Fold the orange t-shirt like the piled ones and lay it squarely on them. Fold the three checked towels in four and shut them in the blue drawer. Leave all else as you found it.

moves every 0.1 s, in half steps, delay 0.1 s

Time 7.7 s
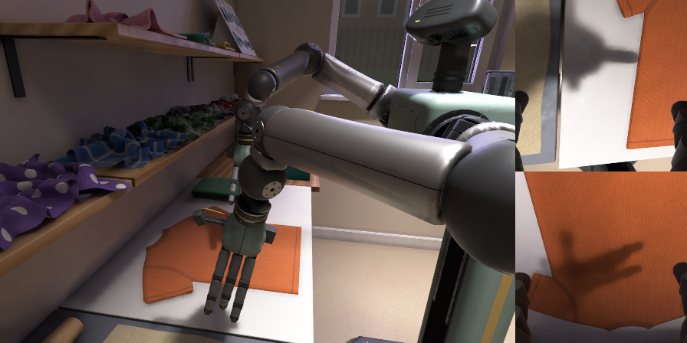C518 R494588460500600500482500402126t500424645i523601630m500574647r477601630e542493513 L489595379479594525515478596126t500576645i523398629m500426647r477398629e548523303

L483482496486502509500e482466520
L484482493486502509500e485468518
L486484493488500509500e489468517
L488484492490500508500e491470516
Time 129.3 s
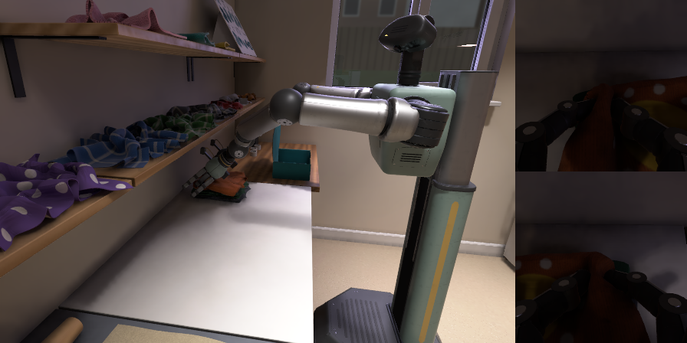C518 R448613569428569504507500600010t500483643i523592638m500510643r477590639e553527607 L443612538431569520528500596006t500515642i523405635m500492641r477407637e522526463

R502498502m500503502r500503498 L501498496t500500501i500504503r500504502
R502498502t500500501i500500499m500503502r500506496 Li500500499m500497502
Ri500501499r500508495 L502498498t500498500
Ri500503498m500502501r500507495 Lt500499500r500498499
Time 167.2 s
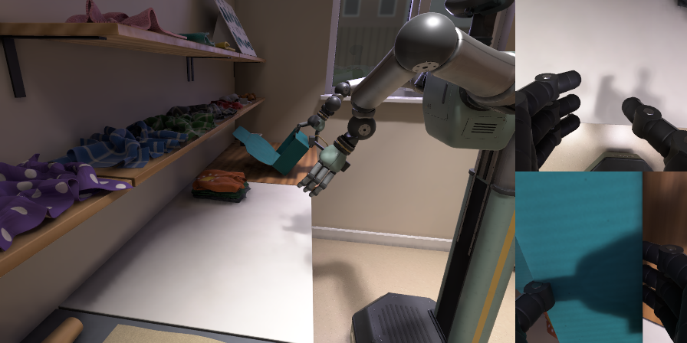C518 R561589636442581508580558485067t500455645i523539647m500540647r477541647e674507643 L542586471443581510518500598037t500529645i523474647m500473647r477473647e577489400

R472498504 B485500500
R472496504 B485500500
R472496502 B485500500
R474496502 B485500500
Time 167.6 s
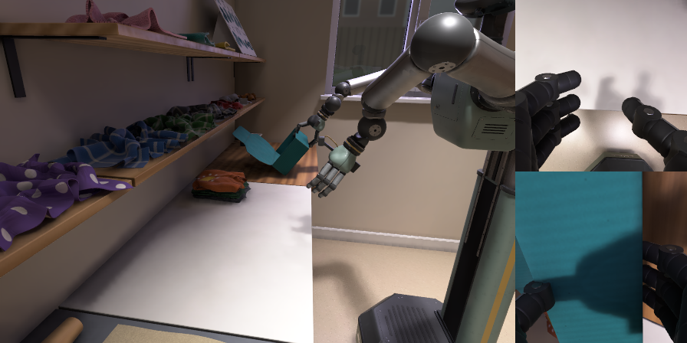C518 R561589636442581508580559485067t500455645i523539647m500540647r477541647e673503641 L549586470443581510518500598037t500529645i523474647m500473647r477473647e584489399

R474494502 B486500500
R476496503 B487500499
R476498503 B487500499
R478498503 B487500500
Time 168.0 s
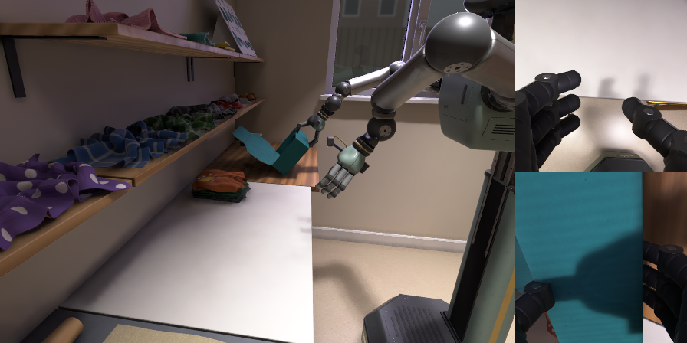C518 R561588636442581508580559485067t500455645i523539647m500540647r477541647e672501639 L555586469443581510518500598037t500529645i523474647m500473647r477473647e590489398

R482496502498500502500 B489500501
R482496500 B490500500
R480496500 B490500500
R484496501 B490500500
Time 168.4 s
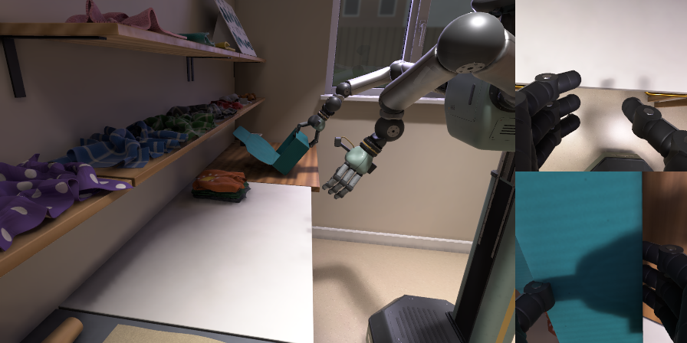C518 R561588636441581507579559484067t500455645i523539647m500540647r477541647e673500637 L560586468443581510518500598037t500529645i523474647m500473647r477473647e595489397

R488496501 B492500500
R488496501 B493500500
R488496501 B493500500
R490498500 B494500500
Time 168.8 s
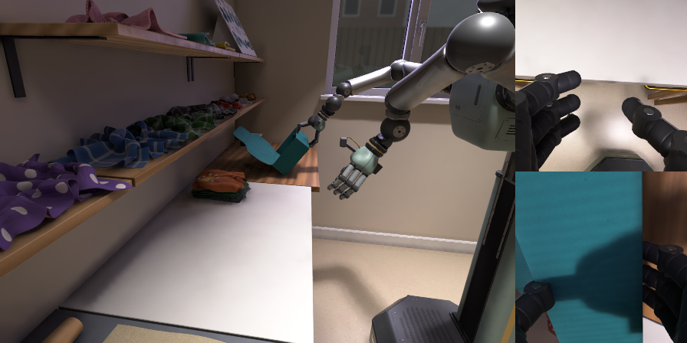C518 R561588636441581507579559484067t500455645i523539647m500540647r477541647e673499636 L564586467443581510518500598037t500529645i523474647m500473647r477473647e598489396

R494496499 B495500500
R494496499 B496500500
R496496499 B497500500
R498496498m500493499r500492499 B498500500
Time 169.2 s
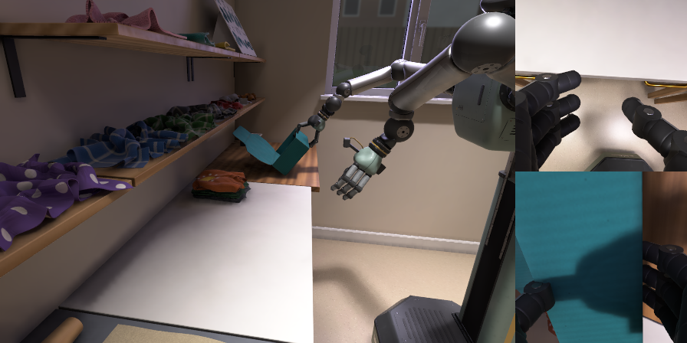C518 R561588636441581507579559484067t500455645i523539647m500540647r477541647e673499635 L566586467443581510518500598037t500529645i523474647m500473647r477473647e601489396

hold
hold
hold
R507498496501500504500
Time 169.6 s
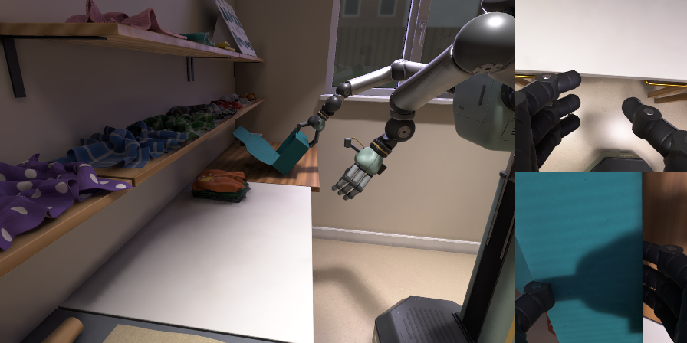C518 R561588636441581507579559484067t500455645i523539647m500540647r477541647e673499634 L566586467443581510518500598037t500529645i523474647m500473647r477473647e601489396

R512500497502500508500
R518504496502500510500e531524510
R522506497501500514500e535528511
R524510497501500516500e539526510
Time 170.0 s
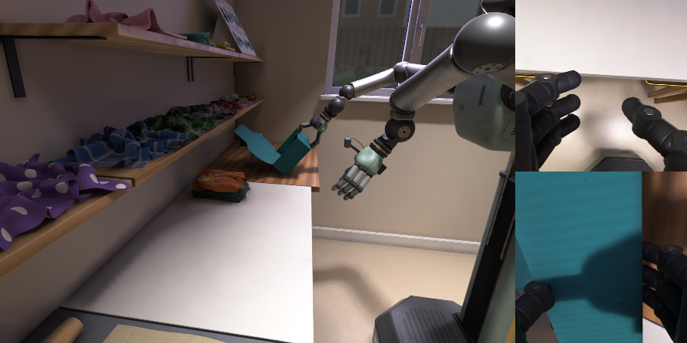C518 R564589635437578508576563485067t500455645i523539647m500540647r477541647e677502636 L566586467443581510518500598037t500529645i523474647m500473647r477473647e601489395

R523510495502500518500e543528509
R523512495502500518500e541530509
R523510495504500518500e538524504
R521512495504500520500e533520503
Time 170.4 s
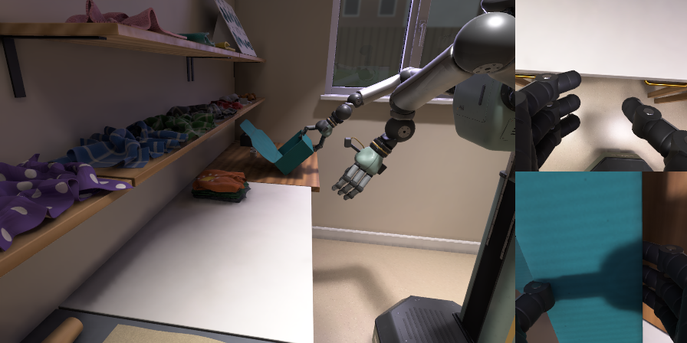C518 R568592635428569509568572486067t500455645i523539647m500540647r477541647e687508638 L566586467443581510518500598037t500529645i523474647m500473647r477473647e601489395

R519512494502498520500e529520500
R519514494502498518500e522520499
R519514494502500518500e520516500
R519514492502500518500e510514500
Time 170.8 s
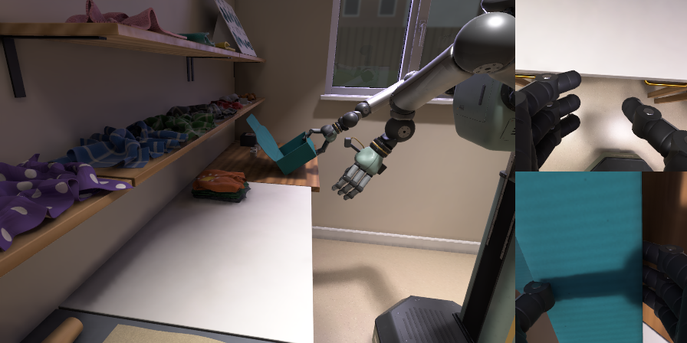C518 R572596634420559510558581488067t500455645i523539647m500540647r477541647e694512638 L566586467443581510518500598037t500529645i523474647m500473647r477473647e601489395

R517514492502500518500e506514499
R511516494502500518500e498516498
R509518494502500518500e489518498
R501518496502500520500e475522497
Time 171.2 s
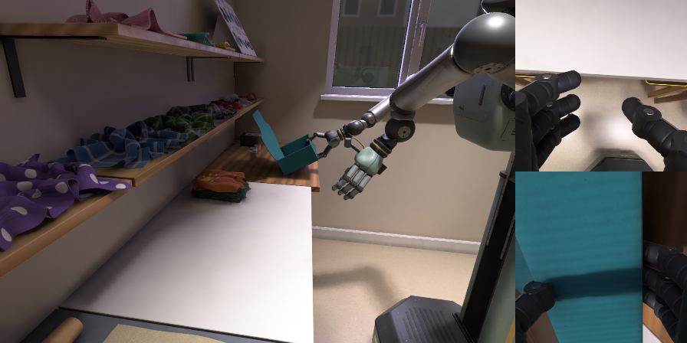C518 R575599634413549511548587489067t500455645i523539647m500540647r477541647e696515638 L566586467443581510518500598037t500529645i523474647m500473647r477473647e601489395

R493518497502500520500e464526496
R485518497502500518500e462532494
R481520496504502518500
R479520498504502518500
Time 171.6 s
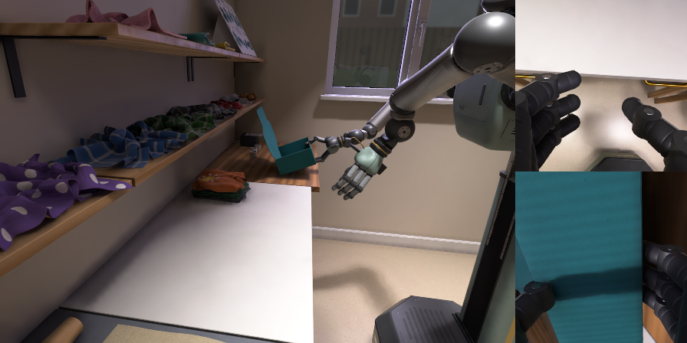C518 R573604634408537511536593490067t500455645i523539647m500540647r477541647e690520637 L566586467443581510518500598037t500529645i523474647m500473647r477473647e601489396

R480518500501500516500
R482516502501500514500
R482514502503500512500
R486510501502500510500
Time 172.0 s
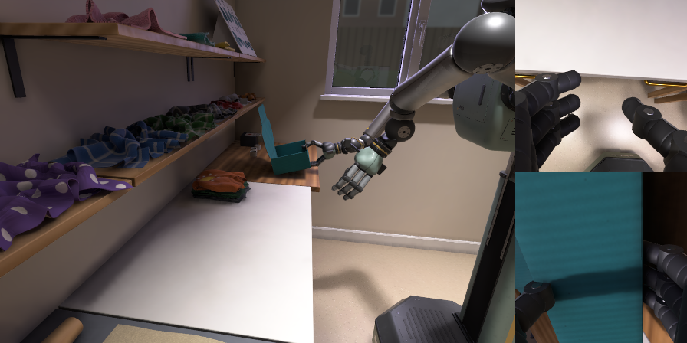C518 R568608634404526512526596491067t500455645i523539647m500540647r477541647e681528635 L566586467443581510518500598037t500529645i523474647m500473647r477473647e601489396

R490506500502500508500
hold
hold
hold
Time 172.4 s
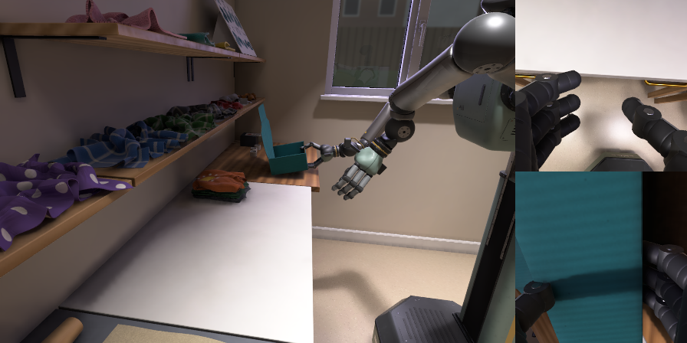C518 R566610634403523512522597492067t500455645i523539647m500540647r477541647e677532633 L566586467443581510518500598037t500529645i523474647m500473647r477473647e601489396

hold
R501498496
R500498492500500502500
R502498489
R501498487
